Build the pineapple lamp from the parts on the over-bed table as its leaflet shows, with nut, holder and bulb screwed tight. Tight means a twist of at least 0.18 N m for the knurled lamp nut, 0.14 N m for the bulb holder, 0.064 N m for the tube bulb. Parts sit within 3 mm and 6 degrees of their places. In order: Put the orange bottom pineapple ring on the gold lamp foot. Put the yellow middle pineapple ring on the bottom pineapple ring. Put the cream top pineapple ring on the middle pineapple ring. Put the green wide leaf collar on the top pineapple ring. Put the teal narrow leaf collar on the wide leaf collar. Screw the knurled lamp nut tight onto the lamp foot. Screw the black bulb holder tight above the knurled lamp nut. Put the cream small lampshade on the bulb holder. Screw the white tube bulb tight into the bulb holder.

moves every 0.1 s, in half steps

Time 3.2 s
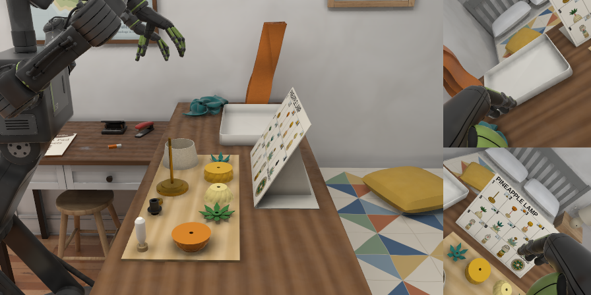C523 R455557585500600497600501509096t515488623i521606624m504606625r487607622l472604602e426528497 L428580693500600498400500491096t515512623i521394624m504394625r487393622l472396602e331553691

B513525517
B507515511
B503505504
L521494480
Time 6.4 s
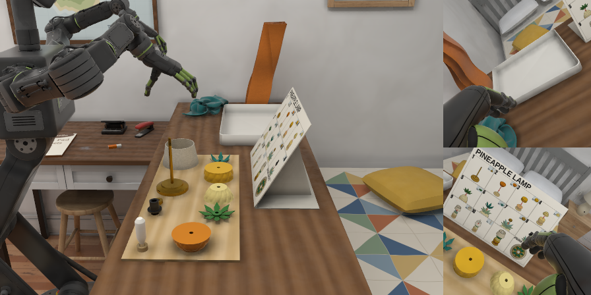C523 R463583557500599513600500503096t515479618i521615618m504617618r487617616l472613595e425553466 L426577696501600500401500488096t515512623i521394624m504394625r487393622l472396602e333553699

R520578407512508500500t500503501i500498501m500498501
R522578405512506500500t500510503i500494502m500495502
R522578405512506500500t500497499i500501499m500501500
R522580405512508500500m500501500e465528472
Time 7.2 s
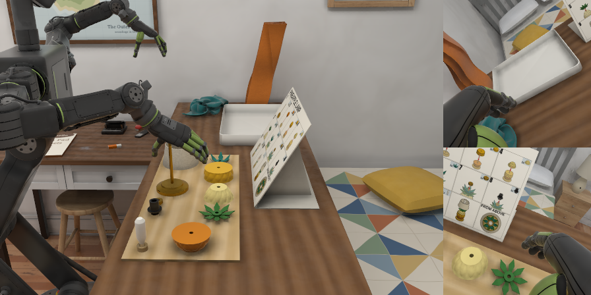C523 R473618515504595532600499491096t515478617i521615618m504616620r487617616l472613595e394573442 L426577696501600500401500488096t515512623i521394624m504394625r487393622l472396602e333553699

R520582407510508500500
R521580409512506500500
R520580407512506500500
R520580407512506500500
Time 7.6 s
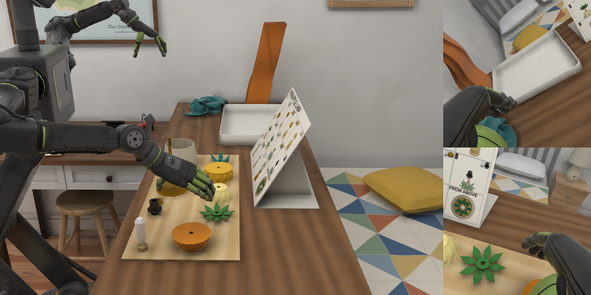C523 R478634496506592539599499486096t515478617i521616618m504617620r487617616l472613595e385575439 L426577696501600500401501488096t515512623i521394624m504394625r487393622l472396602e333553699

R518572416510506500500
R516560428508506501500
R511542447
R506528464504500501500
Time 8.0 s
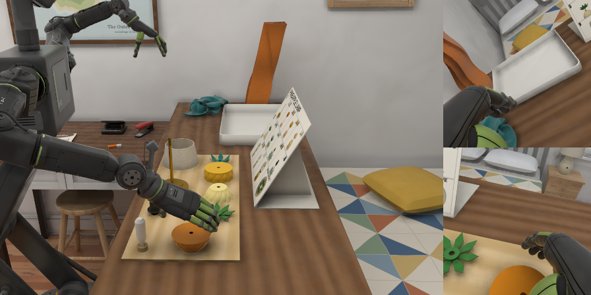C523 R481645484509590544598500482096t515478617i521616618m504617620r487617616l472613595e386577440 L426577696500600500401500488096t515512623i521394624m504394625r487393622l472396602e333553699

R503514481
hold
R501502492
hold
hold
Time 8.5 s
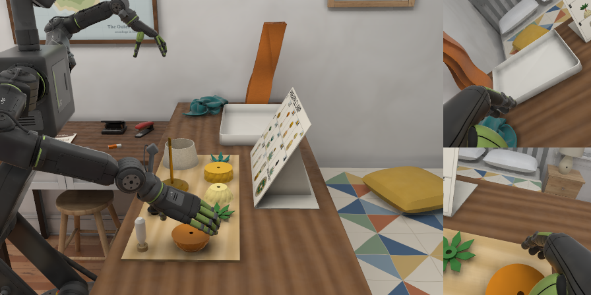C523 R481646483509589544598500481096t515478617i521616618m504617620r487617616l472613595e386577440 L426577696501600500401500488096t515512623i521394624m504394625r487393622l472396602e333553699

R503508491
R505514493
R507526493
R508534490
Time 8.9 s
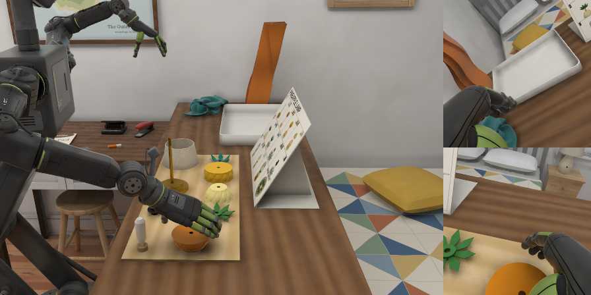C523 R482649484509590544598499481096t515478617i521616618m504617620r487617616l472613595e388578440 L426577696501600500401500488096t515512623i521394624m504394625r487393622l472396602e333553699

R506538491
R503532491
R500524490
R502514489
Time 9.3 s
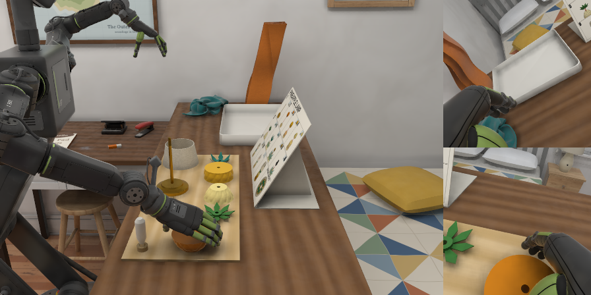C523 R482654484509590543598499481096t515478617i521616618m504617620r487617616l472613595e390579441 L426577696500600500401500488096t515512623i521394624m504394625r487393622l472396602e333553699

R502508489
hold
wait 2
Rt494501501i502504499m500491504r500489504l499496504
Rt495510505m500487503r499487504l497496504
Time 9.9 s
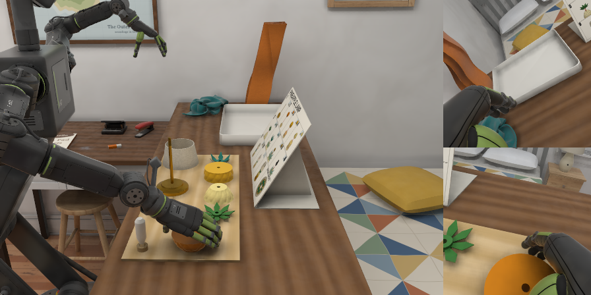C523 R482655484509590543598499481096t512478618i522618617m504612622r487612618l471612597e390580441 L426577696500600500401500488096t515512623i521394624m504394625r487393622l472396602e333553699

Rt497515506i502504498m500487502r499487504l496489507
Ri501504498m500487501r499487503l497489507
Rt502512503i501504498m500489501r500487502l500490506
Rt501507501i500502499m500490502r501487501l502490505
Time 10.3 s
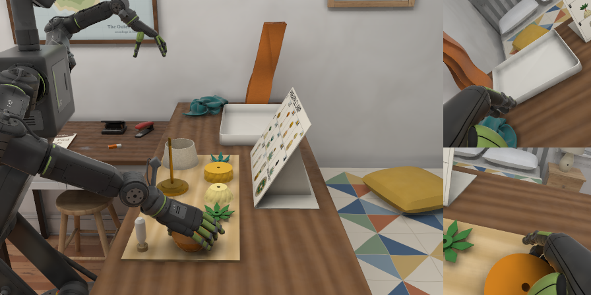C523 R482655484509590543598499481096t512492623i523623615m504599623r486596621l468600605e390580441 L426577696501600500401500488096t515512623i521394624m504394625r487393622l472396602e333553699

Rt500503500i500502499m500490501r501487501l503490504
Rt500505500i500502499m499489501r501487500l502491503
Rt501510501m499488500r501487500l502493502
Ri500502499m500488500r501487500l502494501
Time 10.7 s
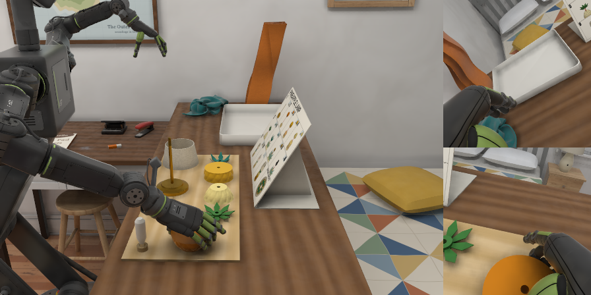C523 R482655484509590543598499481096t515491623i523625614m503595624r486590622l471589609e390580441 L426577696500600500401500488096t515512623i521394624m504394625r487393622l472396602e333553699

Rm500487499l501495501
Rt497508501m501487499l501496500
hold
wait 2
R502504487
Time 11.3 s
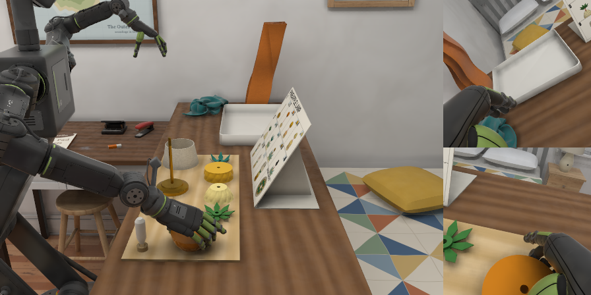C523 R482655484509590543598499481096t517491623i523626613m503594624r486590622l472584609e390580441 L426577696500600500401500488096t515512623i521394624m504394625r487393622l472396602e333553699

hold
hold
R502498487
R500490490
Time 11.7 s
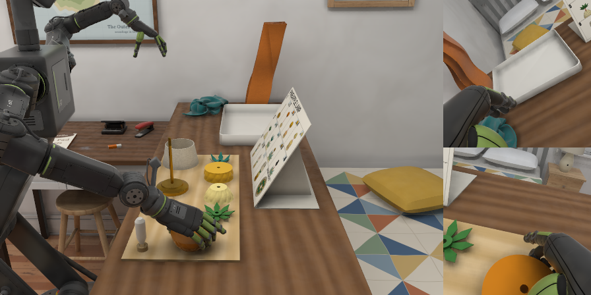C523 R482655483509590543598499481096t517491623i523626613m503594624r486590622l472584609e390580441 L426577696500600500401500488096t515512623i521394624m504394625r487393622l472396602e333553699

R498472500
R494458513502498502500
R487446533
R479440552
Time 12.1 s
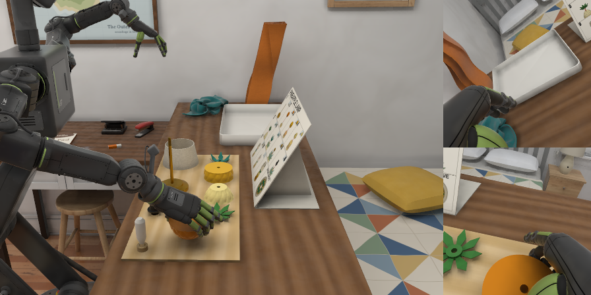C523 R480646488509589544598500482096t517491623i523626613m503594624r486590622l472584609e387577440 L426577696500600500401500488096t515512623i521394624m504394625r487393622l472396602e333553699

R473438568502498502500
R469440577
R468438583
R470438582
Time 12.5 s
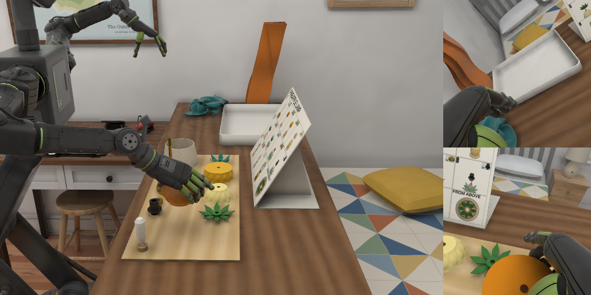C523 R474632505508589544598500482096t517491623i523626613m503594624r486590622l472584609e384576439 L426577696500600500401500488096t515512623i521394624m504394625r487393622l472396602e333553699

R470440582e551494513 Le494506499
R468442583e566492519
R468440583e581490524
R469442581e595490534
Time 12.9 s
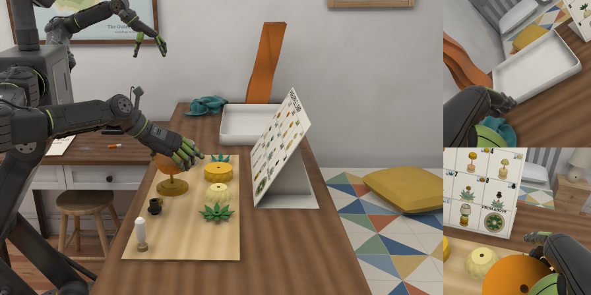C523 R467618524509589544598500482096t517491623i523626613m503594624r486590622l472584609e389574441 L426577696500600500401500488096t515512623i521394624m504394625r487393622l472396602e333553699

R474450570e601484541
R477460557
R486472537
R491486520
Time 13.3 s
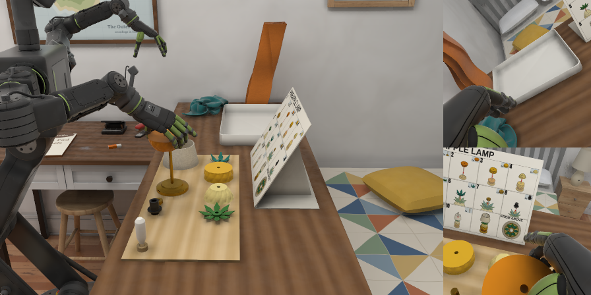C523 R462609537508589544598500482096t517491623i523626613m503594624r486590622l472584609e399572444 L426577696500600500401500488096t515512623i521394624m504394625r487393622l472396602e333553699

R497494507
hold
hold
R499504496
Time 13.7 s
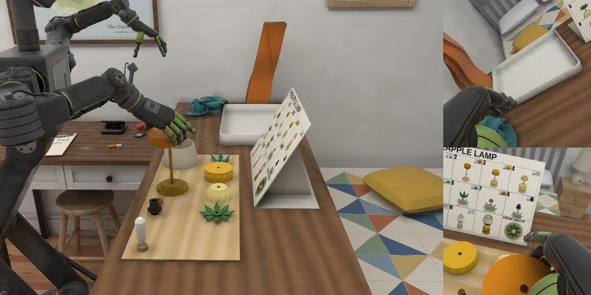C523 R461608538508589544598500482096t517491623i523626613m503594624r486590622l472584609e400572444 L426577696500600500401500488096t515512623i521394624m504394625r487393622l472396602e333553699

R500504498
R501504508500500500500
R502504522500500498500
R500504547498498498500
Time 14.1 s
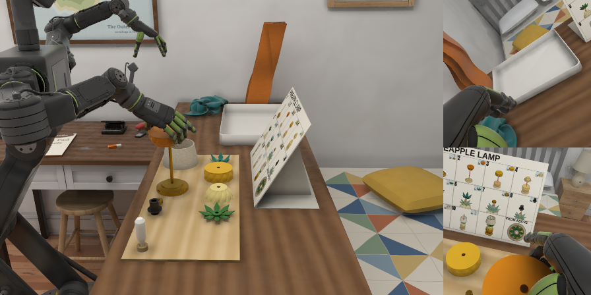C523 R461608542509589544598499482096t517491623i523626613m503594624r486590622l472584609e403572446 L426577696501600500401501488096t515512623i521394624m504394625r487393622l472396602e333553699

R501504565498500498500
R502504571497500496500
R501504565497500496500e620480607
R499508541498500498500e593478591
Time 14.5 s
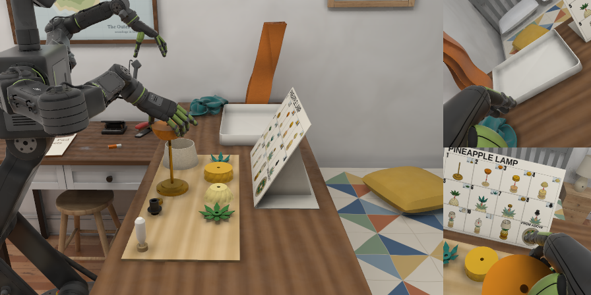C523 R462608558511590542598496482096t517491623i523626613m503594624r486590622l472584609e419571457 L426577696500600500401500488096t515512623i521394624m504394625r487393622l472396602e333553699

R499510518e572488575 Le487502496
R499518504e557498561
R501522496
R503534493
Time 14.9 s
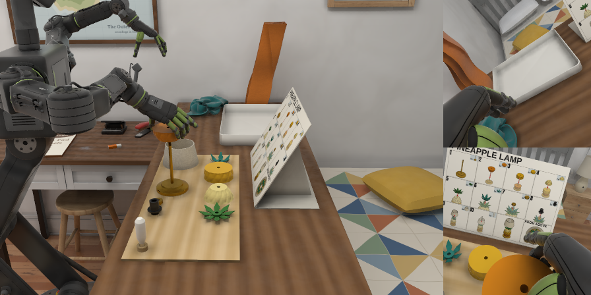C523 R461612559511590542598496482096t517492623i523626613m503595624r486590622l472584609e423572460 L426577696501600500401500488096t515512623i521394624m504394625r487393622l472396602e332552699

R501542496
R502552498
R501562496
R499568496l501497501
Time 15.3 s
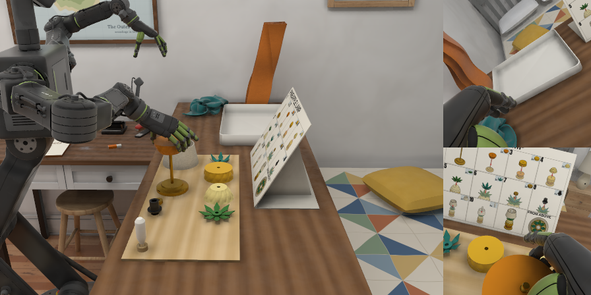C523 R462624559511590542598496482096t517492623i523626613m503595624r486590622l472584609e423577460 L426577696500600500401500488096t515512623i521394624m504394625r487393622l472396602e332552699

R499572496l501496501
R499574496500500500500l501495501
R499574496l501495501
R499570496l502495501e540534552
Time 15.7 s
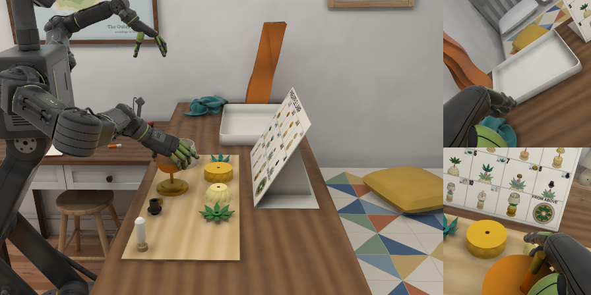C523 R462639559511590541598496482096t517491623i523626613m503594624r486590622l472582610e423585461 L426577696500600500401500488096t515512623i521394624m504394625r487393622l472396602e332552699

R499568496l502495500e540530552
R501554496e535532549
R501542496e533528547
R501526496
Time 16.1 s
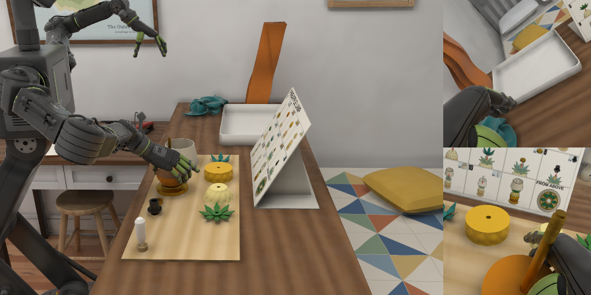C523 R462649560511590542598496482096t518491623i523626613m503594624r486590622l472581609e424590463 L426577696500600500401500488096t515512623i521394624m504394625r487393622l472396602e332552699

R499512496
R499506496
R501506496500500500500
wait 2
Rt493490497i499495504m500512499r500509500l503503500
Rt493487496m500513499r500513498l502512497
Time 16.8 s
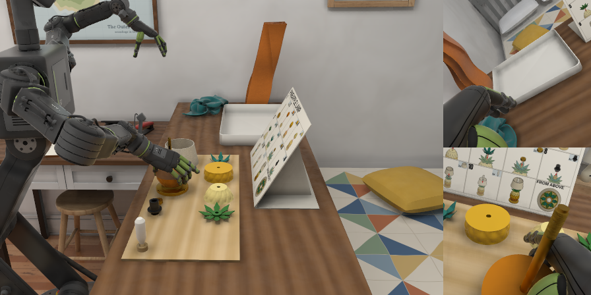C523 R462650560511590542598496482096t518490623i523625614m503595624r486590622l472582609e424591463 L426577696501600500401500488096t515512623i521394624m504394625r487393622l472396602e332552699

Rt493487496i499494504m500513499r500513498
Rt497487494i499494504m500512498r499513497l501511496
Rt498489494i499493504m500507500r499509498l498511496
Rt499488493i500493503m500505500r499506499l497510496
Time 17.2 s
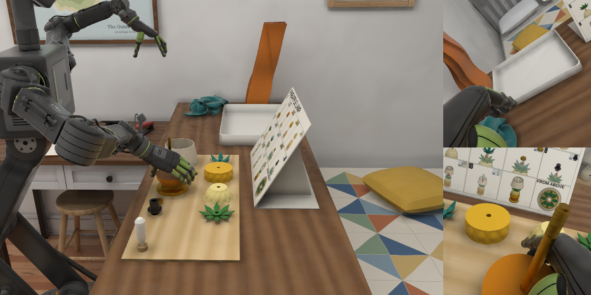C523 R462650560511590541598496482096t511477618i522617619m503612623r486607620l473596605e424591463 L426577696500600500401500488096t515512623i521394624m504394625r487393622l472396602e332552699

Rt499492495i500496502m500503501r500504500l496510495
Rr501504500l497510495
Rt499499500i500499501m501501501r501504499
Rt499500500i500499500r501505499l499505497
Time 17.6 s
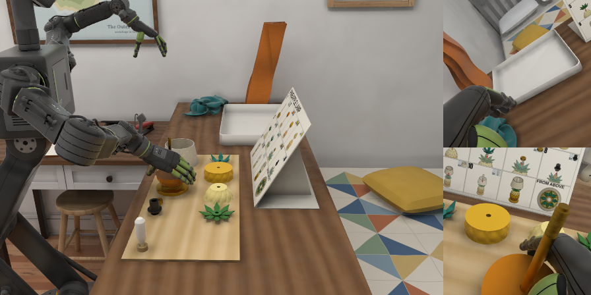C523 R462650560511590541598496482096t510470614i522613621m503615624r486613619l469609599e424591463 L426577696500600500401500488096t515512623i521394624m504394625r487393622l472396602e332552699

Rl499503498
Rt499496497
Ri500503499
hold
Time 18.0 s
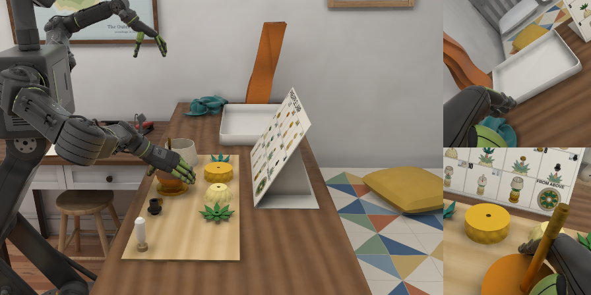C523 R462650560511590541598496482096t509470614i522609623m504615624r487616618l468612597e424591463 L426577696500600500401500488096t515512623i521394624m504394625r487393622l472396602e332552699

R501504496
hold
hold
hold
R501496496
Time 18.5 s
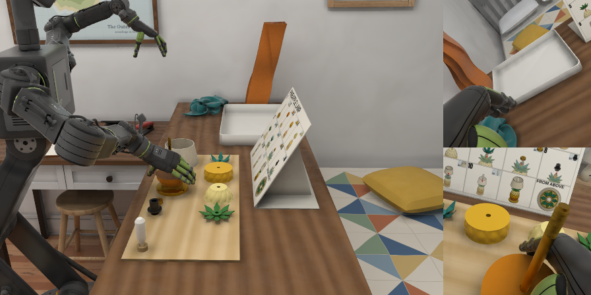C523 R462650559511590541598496482096t509470614i522612622m504615624r487616618l468612597e424591463 L426577696500600500401500488096t515512623i521394624m504394625r487393622l472396602e332552699

R501484496
R501462496
R502438498
R508418501500498500500
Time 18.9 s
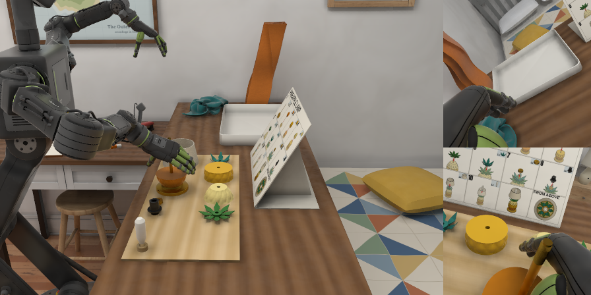C523 R462642560511590541598496482096t509470614i522612622m504615624r487616618l468612597e424587462 L426577696500600500401500488096t515512623i521394624m504394625r487393622l472396602e332552699

R519410505500492500500
R539424515500484502500
R560450528501478504500
R576494539501472504500e561478570
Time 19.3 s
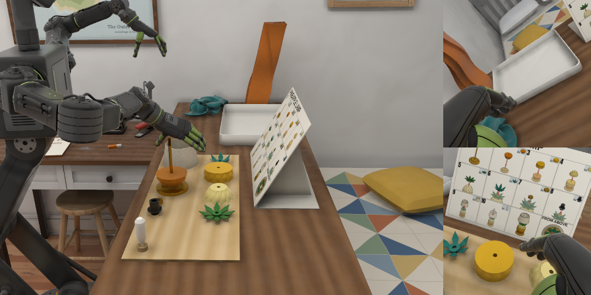C523 R472625565505590542600497495096t509470614i522612622m504615624r487616618l468612597e426578463 L426577696501600500401501488096t515512623i521394624m504394625r487393622l472396602e332552699

R585532542500468502500e566492584
R585562542500468502500e565510592
R578576539498470502500e562522597
R569572535500474502500
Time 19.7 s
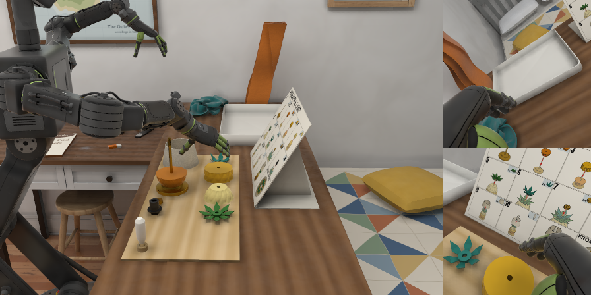C523 R489637574493591541598499518096t509470614i522612622m504615624r487616618l468612597e434579473 L426577696500600500401500488096t515512623i521394624m504394625r487393622l472396602e332552699

R555568527500478502500
R538548518500486500500
R520530509500492498500
R508516501
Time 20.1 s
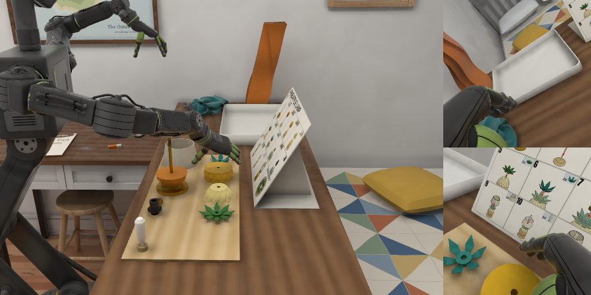C523 R496645579489591541596499528096t509470614i522612622m504615624r487616618l468612597e438583482 L426577696500600500401500488096t515512623i521394624m504394625r487393622l472396602e332552699

hold
hold
hold
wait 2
R501508496t505506503i499506495m500503495r501502497l504502498
